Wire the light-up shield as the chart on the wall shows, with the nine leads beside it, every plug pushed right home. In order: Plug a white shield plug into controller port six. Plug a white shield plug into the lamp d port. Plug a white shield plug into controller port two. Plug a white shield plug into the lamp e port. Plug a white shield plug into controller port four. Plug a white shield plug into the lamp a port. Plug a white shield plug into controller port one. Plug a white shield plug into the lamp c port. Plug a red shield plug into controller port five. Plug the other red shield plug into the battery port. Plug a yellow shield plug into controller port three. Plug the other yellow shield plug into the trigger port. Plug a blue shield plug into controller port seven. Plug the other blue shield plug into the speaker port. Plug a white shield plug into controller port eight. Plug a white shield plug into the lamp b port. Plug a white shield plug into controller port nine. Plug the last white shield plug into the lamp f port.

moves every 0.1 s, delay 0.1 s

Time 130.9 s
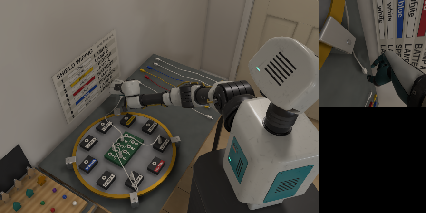C546 R449776540516577561403500525013t515527624i515566625m506544574r490540566l479539559e532713468

R501509498
R501505498
R501500499500500500500
hold
hold
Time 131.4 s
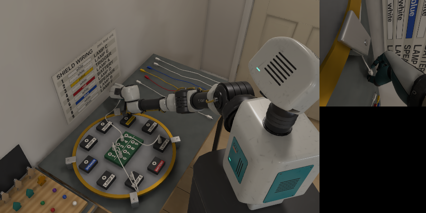C546 R449781539516576563403500525013t514527624i515566625m506544574r490540566l479539559e528715464

Ri500501500
hold
Rt501505500i500496500
hold
Rt501505500
Rt501505500i501495500
Rt501505500i501495500
